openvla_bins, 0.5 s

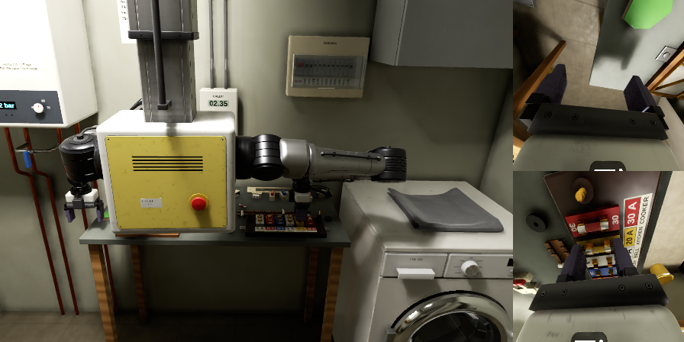R 166 164 1328, -2 93 37, 1 37 -93, 46. L -626 169 1273, -2 93 37, 100 0 6, 94. Base. Camera 698, 2 -93 -37

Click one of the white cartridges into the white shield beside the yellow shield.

97 101 172 126 126 128 132 128 128 128 128 128 128 255 128 128 128
